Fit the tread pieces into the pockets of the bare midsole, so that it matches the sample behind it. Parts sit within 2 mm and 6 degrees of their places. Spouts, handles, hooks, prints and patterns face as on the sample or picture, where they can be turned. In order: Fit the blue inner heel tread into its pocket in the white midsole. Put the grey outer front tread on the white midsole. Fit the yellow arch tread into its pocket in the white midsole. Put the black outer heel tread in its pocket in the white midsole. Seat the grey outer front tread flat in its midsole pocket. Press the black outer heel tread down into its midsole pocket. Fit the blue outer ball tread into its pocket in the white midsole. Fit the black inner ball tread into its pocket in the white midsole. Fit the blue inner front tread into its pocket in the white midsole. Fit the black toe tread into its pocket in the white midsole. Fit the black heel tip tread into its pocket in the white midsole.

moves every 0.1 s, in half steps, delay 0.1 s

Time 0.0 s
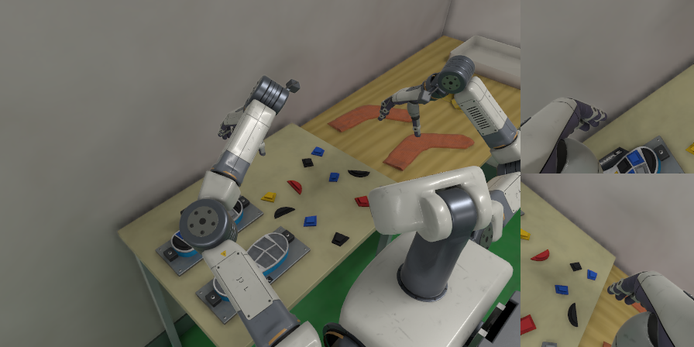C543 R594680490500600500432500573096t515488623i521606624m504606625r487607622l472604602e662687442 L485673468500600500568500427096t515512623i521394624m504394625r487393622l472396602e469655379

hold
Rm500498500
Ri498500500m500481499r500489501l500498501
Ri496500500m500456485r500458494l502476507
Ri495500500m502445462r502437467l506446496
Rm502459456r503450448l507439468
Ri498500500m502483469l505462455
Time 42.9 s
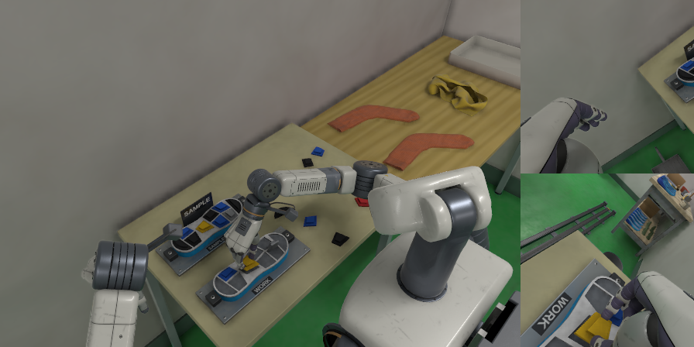C543 R482734415500600500438500422011t516529624i516565626m506545563r490543555l478542551e569706461 L428673359500600500568500427096t515512623i521394624m504394625r487393622l472396602e441669271

R500500500500500500500
hold
R499502503
R500510504499498498500
R500518504496498497500
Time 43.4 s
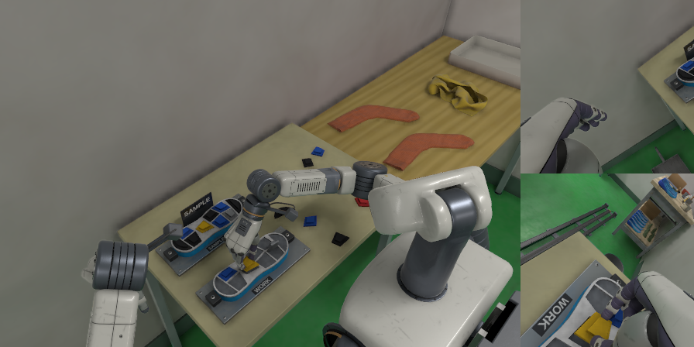C543 R482734415500600500438500422011t516529624i516565626m506545563r490543555l478542551e569706460 L428673359500600500568500427096t515512623i521394624m504394625r487393622l472396602e441669271

R501520502496498497500
R500518500
R500516500
R500514500
hold
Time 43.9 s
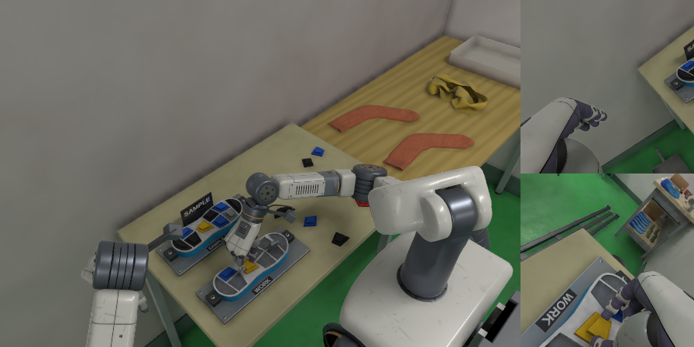C543 R482738415501600498439499421011t516528624i515565626m506545563r490543555l478542551e570708460 L428673359500600500568500427096t515512623i521394624m504394625r487393622l472396602e441669271

R500510500
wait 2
R501504502t500511497i501488497m500500501r500499501l500500501
R500498500t500505498i501495498m500498503r500498504l500500503
R500488500499500503500t500498500i500502500m500500506r500498507l501498506
R497478495496500506500t500496500i500504500m500499507r500498508l501498507
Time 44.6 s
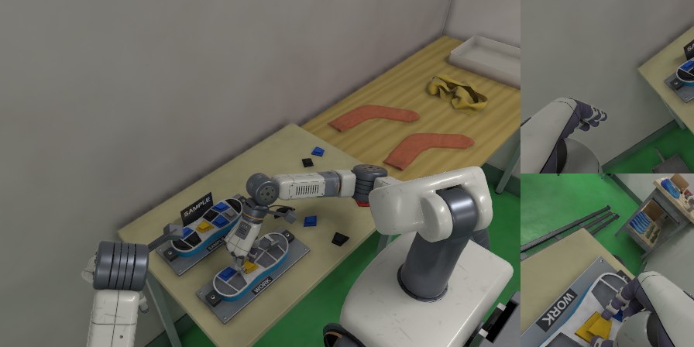C543 R482738415501600498439499421011t515528624i515565625m506543565r490542558l478542553e570708460 L428673359500600500568500427096t515512623i521394624m504394625r487393622l472396602e441669271

R488480481495500507500t499496500i499505500r500499503
R482492469496500506500m500500502r500500502l500499503
R485506474t500499500i500501500m500500502r500500502
R492512488m500500502
R499516498m500500502r500500502
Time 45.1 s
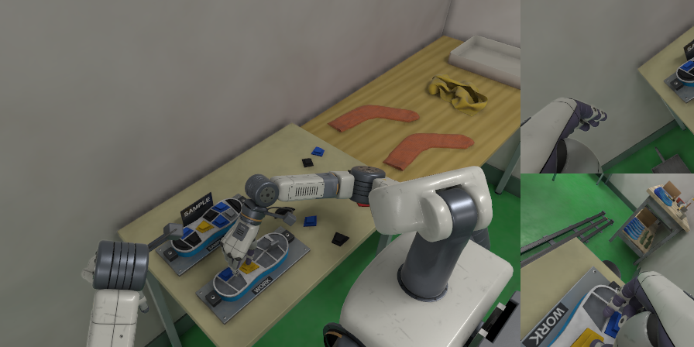C543 R479736410497600496439495421018t515524624i515570625m506543571r490540565l478539559e568709458 L428673359500600500568500427096t515512623i521394624m504394625r487393622l472396602e441669271

R501518502i500499500m500500502
hold
R500518500m500501502
Rt500500501
R500518500
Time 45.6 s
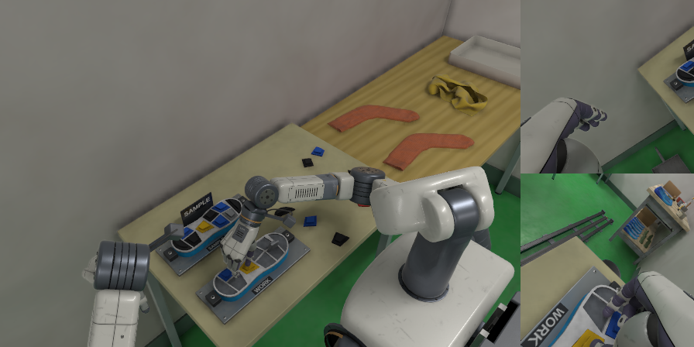C543 R479736410496600496439495421017t515524624i515569626m506543574r490540566l478539559e567709458 L429673359500600500568500427096t515512623i521394624m504394625r487393622l472396602e441669271

hold
R501510502t500493501i500506500
R504494503t500492501
R518480509t501490501e518488513
R538472519498498501500e538484521
R569476530t500499499
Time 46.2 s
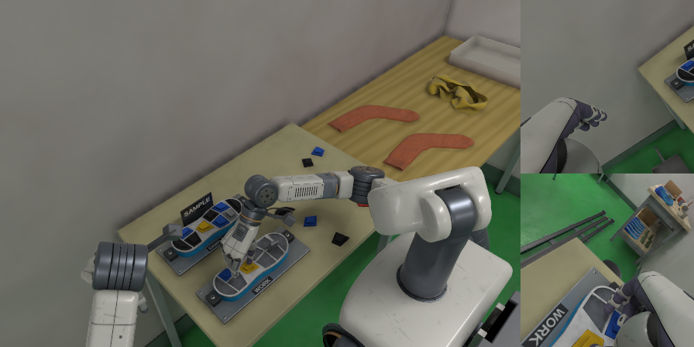C543 R481734412497600496439495421028t515517625i515575626m506544575r490540566l478539559e571707461 L428673359500600500568500427096t515512623i521394624m504394625r487393622l472396602e441669271

R595488542500496500500t500502499
R618498553502496499500
R628502559503494496500
R635500560503494496500
R638500561503494496500
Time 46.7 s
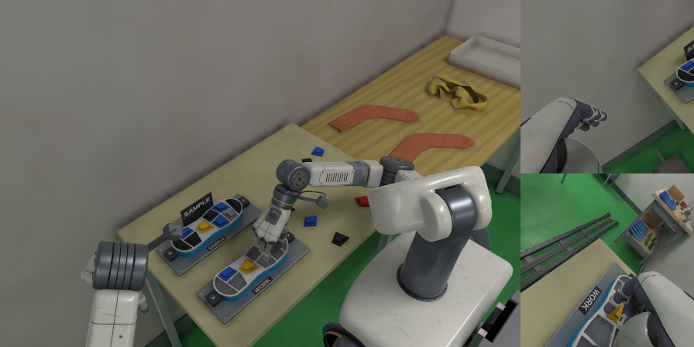C543 R507731423497600497442496419027t515517624i515575626m506544575r490540566l478539559e599706466 L428673360500600500568500427096t515512623i521394624m504394625r487393622l472396602e441668271

R635506560503496496500
R633516561503496496500e646458483
R626530555503494496500
R609542548
R581544536501496497500
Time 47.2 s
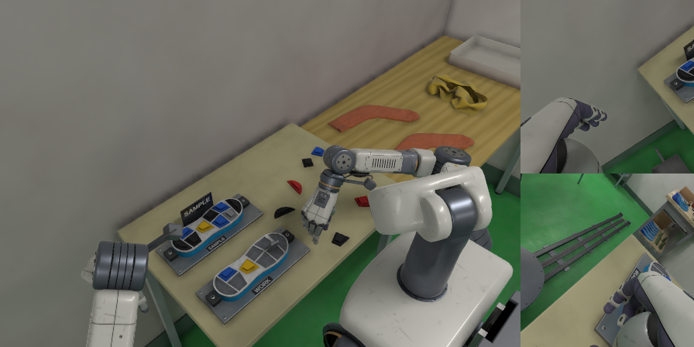C543 R540735438499600500445499416027t515518624i515575626m506544575r490540566l478539559e634697462 L429673360500600500568500427096t515512623i521394624m504394625r487393622l472396602e441669271

R554538527
R528524515
R512512505
hold
hold
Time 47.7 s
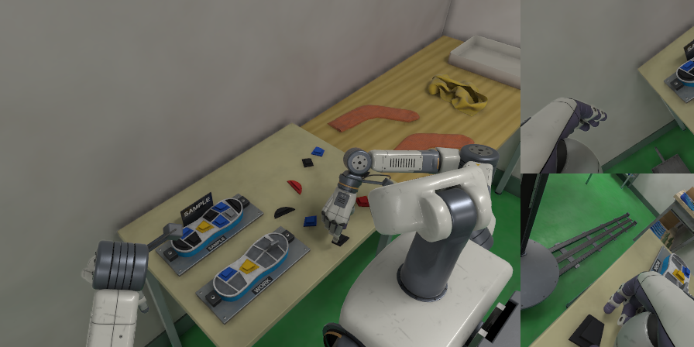C543 R550742443500600500446500416027t515518624i515575626m506544575r490540566l478539559e641694459 L428673360500600500568500427096t515512623i521394624m504394625r487393622l472396602e441669271

R500500500
R500502500t500505500i500495500
R500512500
R500522500i500495500
R500524500t500504500i500494500
R500520500t499504500
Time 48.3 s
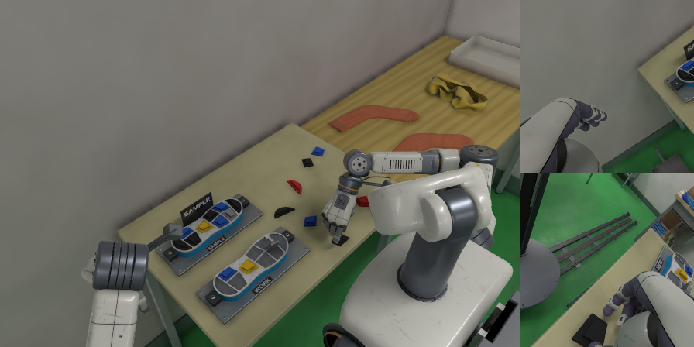C543 R550745443500600500446500416020t516522624i516570626m506544575r490540566l478539559e641695458 L428673360500600500568500427096t515512623i521394624m504394625r487393622l472396602e441669271

R500512500i500494500
R500508500t500504500i500494500
Rt500499500i500494500
Rt500502500i500497499
Rt501507499i501493498m500500499r500500499l501500499
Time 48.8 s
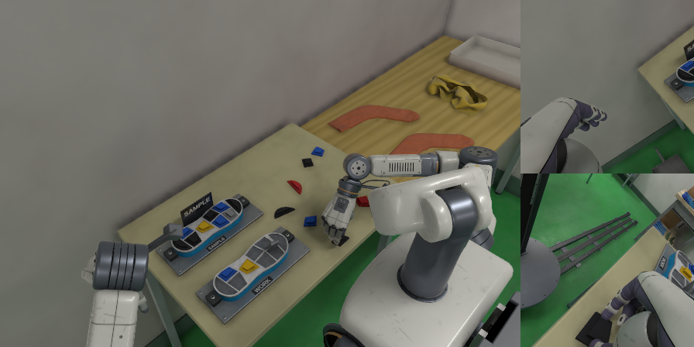C543 R550746442500600500446500416015t515524625i515564626m506544575r490540566l478539559e641695458 L428673359500600500568500427096t515512623i521394624m504394625r487393622l472396602e441669271

Rt501513497i501489496m500500497r500500497l501500497
Rt501515496i502486495
Rm500500497r500500497l501500497
Ri502485496m500500497r500500497l501500497
R498498501m500500497r500500497
R496488500502496499500
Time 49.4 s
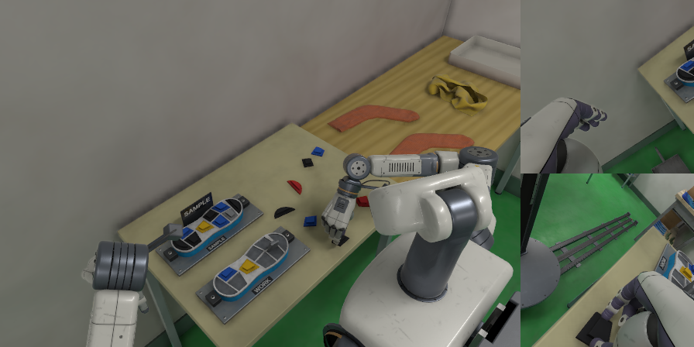C543 R550747442500600500446500416014t515526624i515565626m506544570r490540561l480539555e641695458 L428673359500600500568500427096t515512623i521394624m504394625r487393622l472396602e441669271

R483472493500490500500m500500497r500500497l500500498
R463454480500480500500
R436446467500468500500
R412446455500454500500m500500497r499501498l500501499e364536541
R397460447500446500500
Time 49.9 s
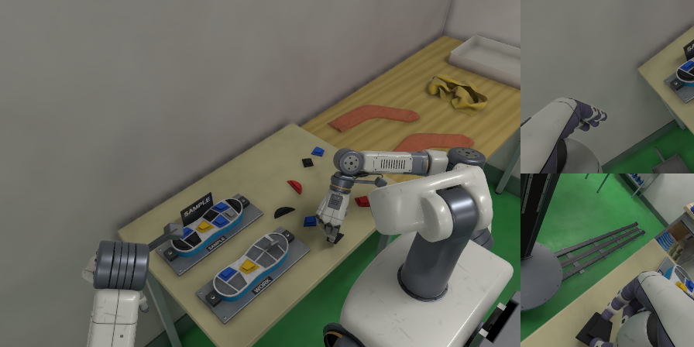C543 R541737438500600500462500408014t515526624i515564626m507544567r491540558l479539553e623701464 L429673359500600500568500427096t515512623i521394624m504394625r487393622l472396602e441669271

R388476442500442500500
R385490439500440500500m500501498r500501499l500501499
R384496438500440500500
R385498437500438500500
R383500436500438500500r500502499l500501500e327472459
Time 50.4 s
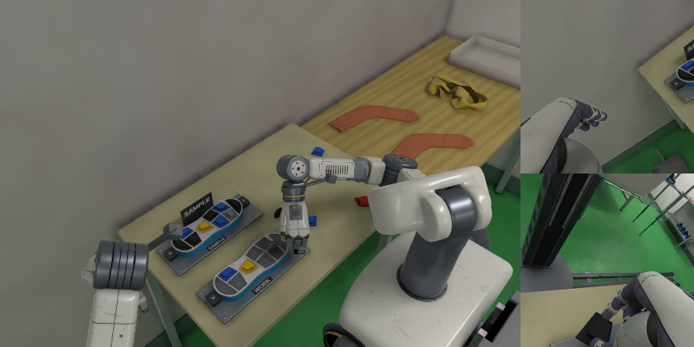C543 R513733423500600500512500401014t515526624i515565626m507545563r490541557l478541551e577706463 L429673360500600500568500427096t515512623i521394624m504394625r487393622l472396602e441669271

R385500437501438502500e337432456
R385500437501440502500e345406446
R394500441501444502500e360410431
R408502450501452502500e382432421
R430504463501462502500e412452428
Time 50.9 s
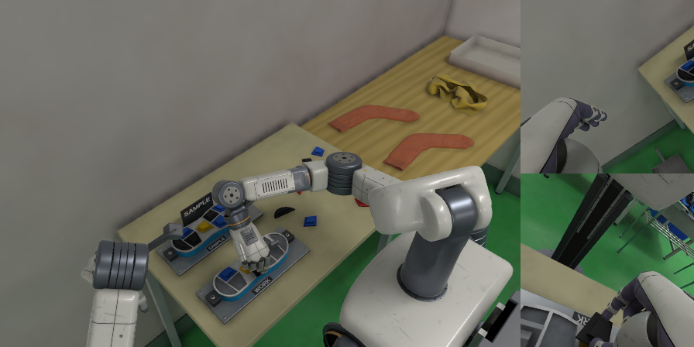C543 R485733408501600500560500420014t515526624i515565626m507545563r490543556l478542551e540687448 L428673359500600500568500427096t515512623i521394624m504394625r487393622l472396602e441669271

R453504477501476502500e444472446
R474502488501486502500e470484468
Re489494487
hold
hold
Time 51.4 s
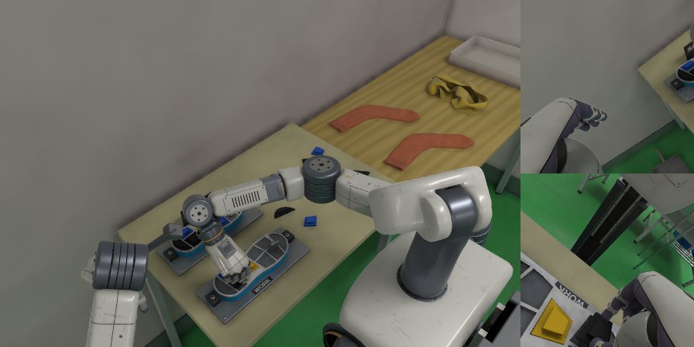C543 R477734403500600501572500431014t515526624i515565626m507545563r490543556l478542551e532683440 L428673360500600500568500427096t515512623i521394624m504394625r487393622l472396602e441669271

R498510501499500498500
R498518501500500496500
R498522501
R500518500
R500516500
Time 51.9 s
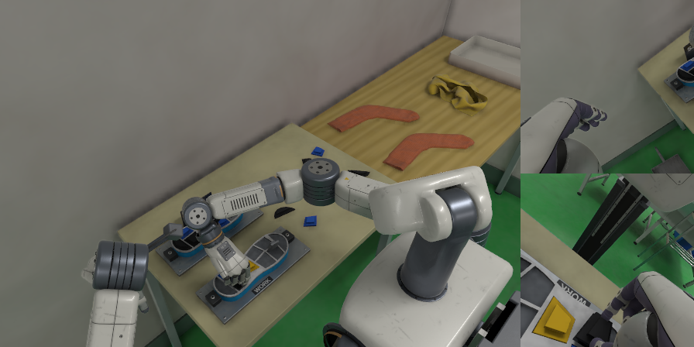C543 R476737403502600500572499431014t515526624i515565626m507545563r490543556l478542551e532685438 L428673359500600500568500427096t515512623i521394624m504394625r487393622l472396602e441669271

R500514500
R501512502
hold
hold
hold
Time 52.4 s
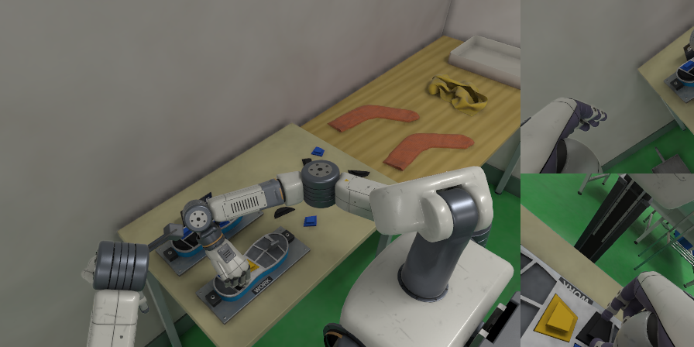C543 R476738403502600500572499431014t515526624i515564626m507545563r490543556l478542551e532686438 L429673359500600500568500427096t515512623i521394624m504394625r487393622l472396602e441669271

R501504502
R501498502t501510498i502490497m500500502r500499502l500499501
R502486499498500496500t500503500i500499499m500497505r500499504l501498505
R505476497494500496500t500498500i500506499m500499507r500498507e500478504
R517480485492500497500t500497500i500507500m499499509r500499505l501498506e507470514
R526492476495500498500l500499504
R521506480496500497500r500500502
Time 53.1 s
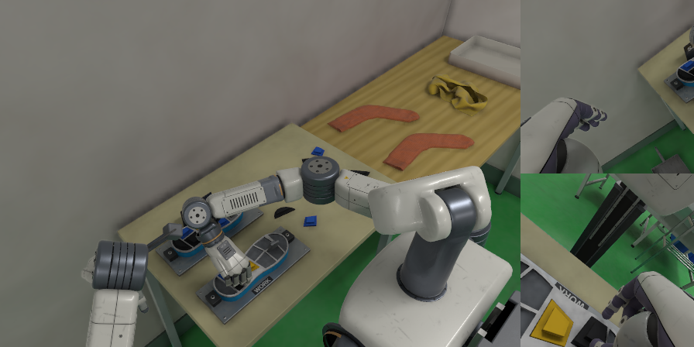C543 R479735401504600497572495431019t515523624i515570625m506543572r490541563l479539557e533682440 L428673359500600500568500427096t515512623i521394624m504394625r487393622l472396602e441669271

R511512490r500500502
R504518496t501508500l500500501
R503520496t501511499r500500502
Rt501513499r500499501
Rt501515499r500499501
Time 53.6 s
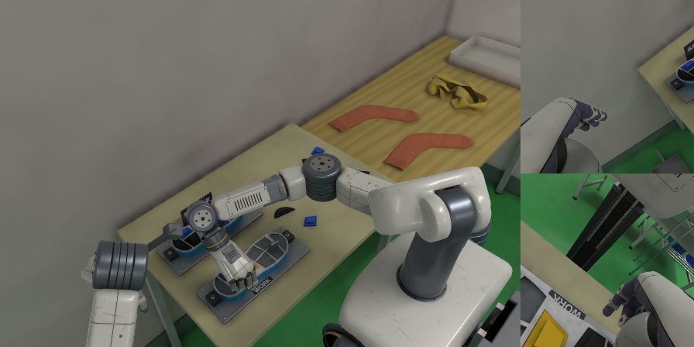C543 R480736400503600497572495431028t514514625i515571626m506543574r490541565l478539560e533683441 L429673359500600500568500427096t515512623i521394624m504394625r487393622l472396602e441669271

Rt501516498
Rt502518498
Rt502519497
R501514497t502520497
R495512503t502521497
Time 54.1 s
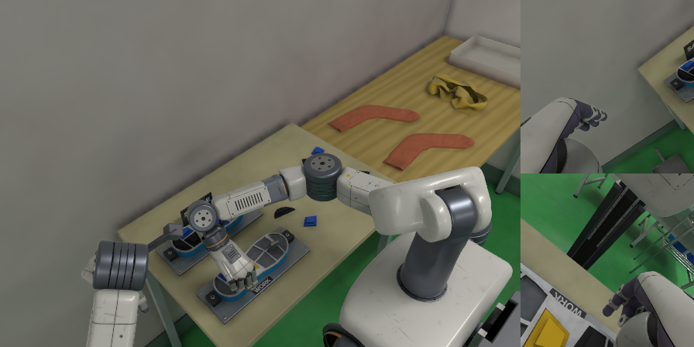C543 R480736400503600497572496430026t514516625i515571626m506543574r490540566l478539560e533683441 L428673360500600500568500427096t515512623i521394624m504394625r487393622l472396602e441669271

R492508506t502521496
R492504506t502520496
R496496504t502517496
R498486501
R497480508t502512497
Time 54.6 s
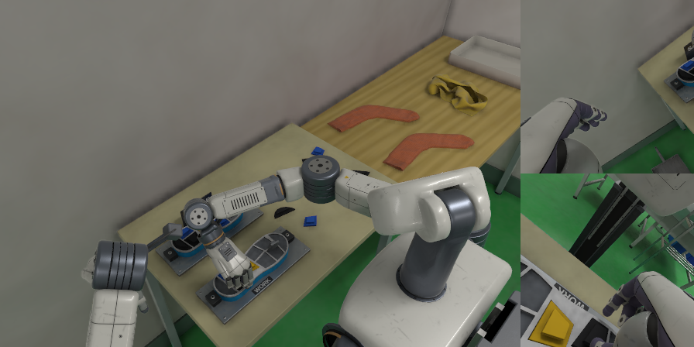C543 R478736402504600496572495431014t515528624i515571626m506543574r490540566l478539560e532683439 L428673360500600500568500427096t515512623i521394624m504394625r487393622l472396602e441669271

R495482525500504500500t502509498
R493488548501508502500t500498501
R496494567502510504500t499488503e513484521
R504498583504510503500t499487503
R514500600504512503500
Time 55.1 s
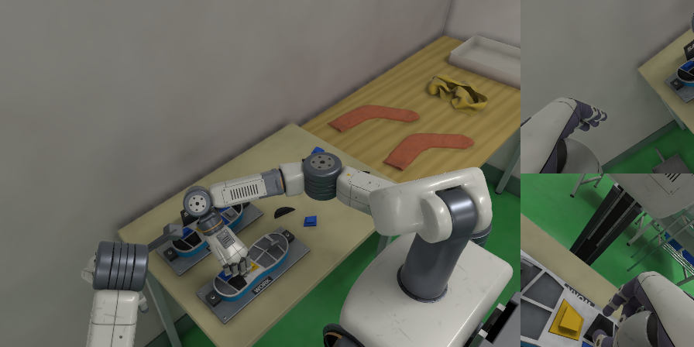C543 R477733413503600497568496427012t516530624i515571626m506543574r490540566l478539560e535680443 L428673360500600500568500427096t515512623i521394624m504394625r487393622l472396602e441669271

R529502602503512501500
R546504591503512501500
R555506573504510503500t500499500e562496556
R556508559504508503500
R549508545501506502500
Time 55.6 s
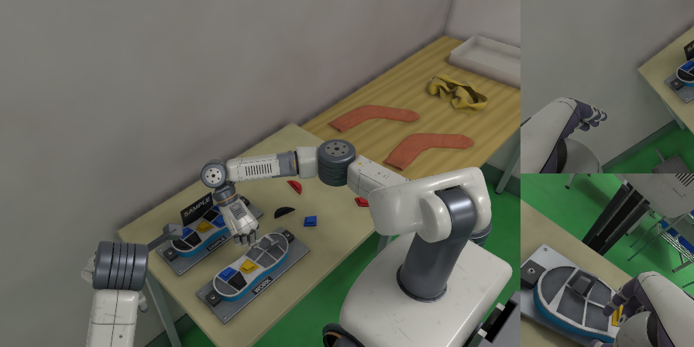C543 R486733435501600499561499421019t515524625i515571626m506543574r490540566l478539560e548680456 L428673360500600500568500427096t515512623i521394624m504394625r487393622l472396602e441669271

R538508530500506500500
R524504517
R514502502
R509500491
R507500487
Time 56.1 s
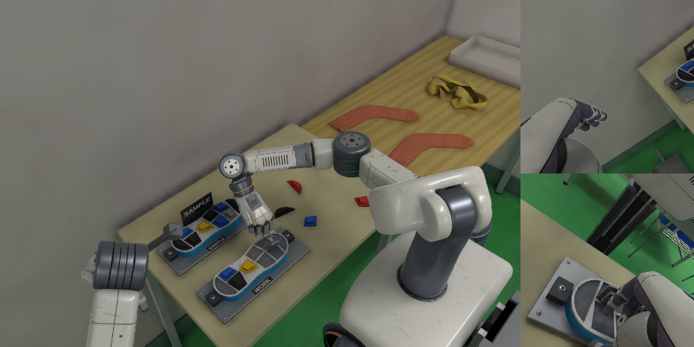C543 R493735440500600500558500419019t515523625i515571626m506543574r490540566l478539560e555681460 L428673360500600500568500427096t515512623i521394624m504394625r487393622l472396602e441669271

R506500490
R505500493
R505500493
R506500490
R506500490
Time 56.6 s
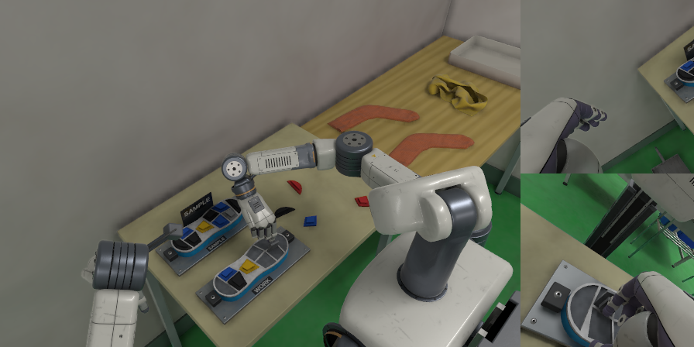C543 R495735438500600500558500419019t515523625i515571626m506543574r490540566l478539560e557681461 L428673360500600500568500427096t515512623i521394624m504394625r487393622l472396602e441669271

R505500493
Ri499500500
hold
hold
R504500496i499502500
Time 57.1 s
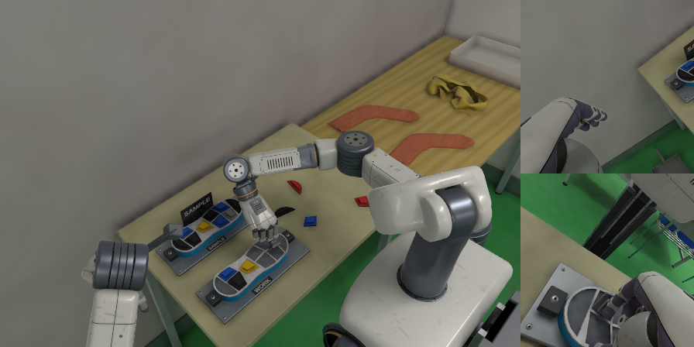C543 R496735437500600500558499419018t515523625i515569625m506543574r490540566l478539560e557681461 L428673360500600500568500427096t515512623i521394624m504394625r487393622l472396602e441669271

R505500493e504492503
R508500489
R507502487i500503500
R507504487
R508506489i499505501
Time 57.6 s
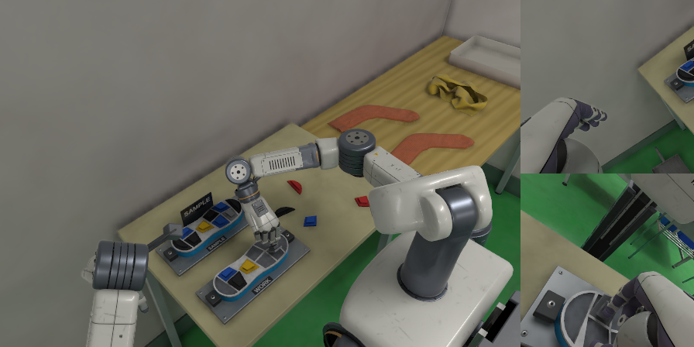C543 R497735434500600500558500419017t515523625i516567624m506543574r490540566l478539560e558680462 L428673360500600500568500427096t515512623i521394624m504394625r487393622l472396602e441668271

R508506489
R506508490i499507501
R505510493i499506501
R503512496i500503501
R502514499i499504501
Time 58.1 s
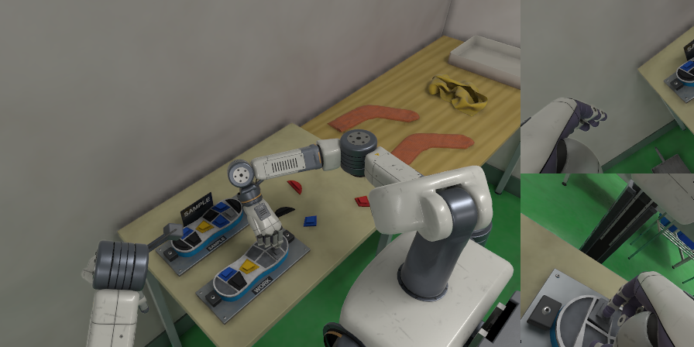C543 R499736432500600499558499419018t515523625i515569625m506543574r490540566l478539560e559681462 L429673359500600500568500427096t515512623i521394624m504394625r487393622l472396602e441668271

R500516500i499505501
R500518500i499506501
Ri499507501
hold
R499516503i499508502
Ri499509502
R499514503
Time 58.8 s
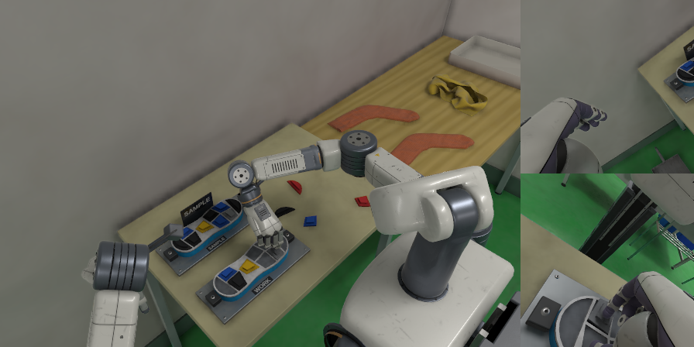C543 R499736432501600499558499419018t515523625i515568625m506543574r490540566l478539560e559682462 L429673359500600500568500427096t515512623i521394624m504394625r487393622l472396602e441668271

R500510504
R501508506i499509501
R501508511
R501510511503500501500i499508501
R503512510
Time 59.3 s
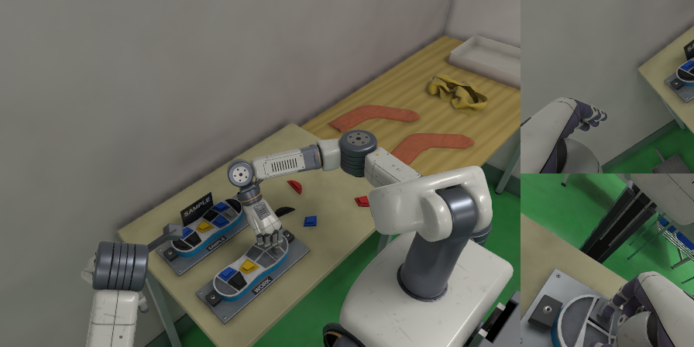C543 R499735434501600499558499419020t515523625i514573625m506543574r490540566l478539560e559681462 L428673359500600500568500427096t515512623i521394624m504394625r487393622l472396602e441668271

R503514505i500504501
R502518504i500503501
R502522499i500502501
R500522496i501501501
R500524496i501501500
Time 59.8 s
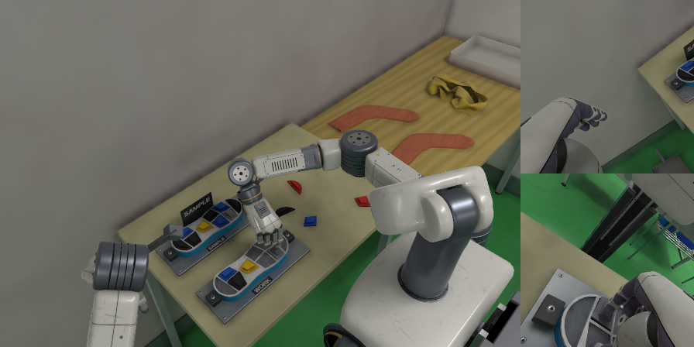C543 R499736434501600499558499419020t515523625i514573626m506543574r490540566l478539560e559682462 L429673359500600500568500427096t515512623i521394624m504394625r487393622l472396602e441668271

R499524498i500502500
hold
hold
R500508500
R503494496
R508490489
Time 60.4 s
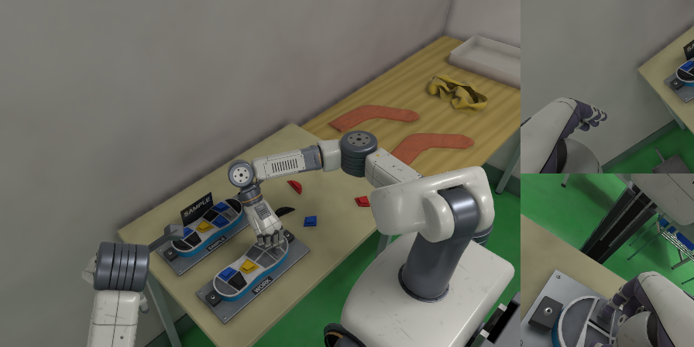C543 R499736433501600499558499419019t515523625i515570625m506543574r490540566l478539560e560682462 L429673359500600500568500427096t515512623i521394624m504394625r487393622l472396602e441669271

R516488479i499503501e518490509
R524494472i500498500e521492510
R525502470e515496508
R517512480i500497499
R505518493
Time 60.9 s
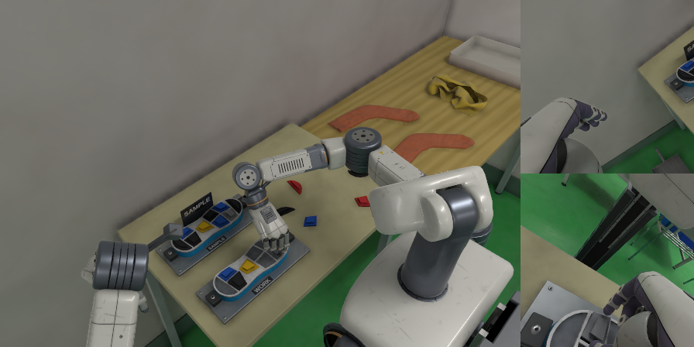C543 R504735427500600500558500419020t515523625i515572626m506543574r490540566l478539560e563681464 L429673359500600500568500427096t515512623i521394624m504394625r487393622l472396602e441669271

R496516504
R493512508i500499500
R492506511
R493506513
R493508513
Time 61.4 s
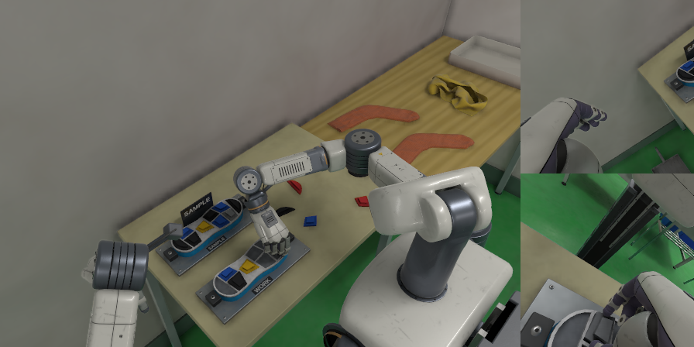C543 R503737428500600500558500419020t515523625i515572626m506543574r490540566l478539560e562682464 L429673359500600500568500427096t515512623i521394624m504394625r487393622l472396602e441669271

R492512511
R494512510i500495500
Ri501493499
Ri501491499
Ri501489499
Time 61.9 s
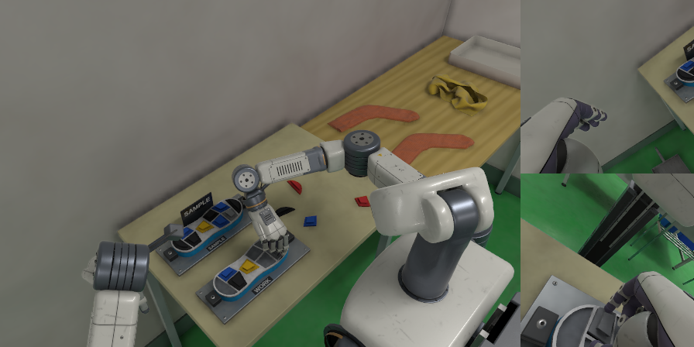C543 R502737430501600499559499419022t515523625i515577626m506543574r490540566l478539560e562683463 L429673359500600500568500427096t515512623i521394624m504394625r487393622l472396602e441669271

Ri501488499
R499508498500496500500t500505500i501497500
R502504486496486497500i501498500
R504502480496484496500t500505500i500500499
R502502486497488499500t500505500
R502502495500496500500t500504500
